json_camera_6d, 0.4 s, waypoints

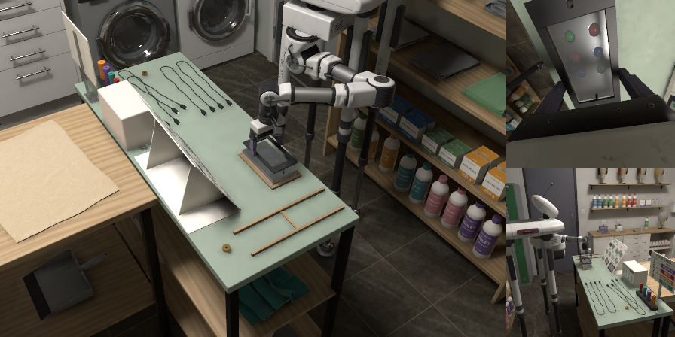R 47 -74 1881, -2 73 68, -83 37 -42, 99. Base. Camera 1287, 2 -74 -68
{"arm": {"position": [0.047, -0.074, 1.881], "rotation": [0.558, 0.572, -0.601, -0.830, 0.366, -0.421], "gripper": 0.099}, "base": [0.000, 0.000, 0.000]}

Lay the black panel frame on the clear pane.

{"arm": {"position": [0.046, -0.067, 1.888], "rotation": [0.558, 0.576, -0.597, -0.830, 0.371, -0.417], "gripper": 0.089}, "base": [0.000, 0.000, 0.000]}
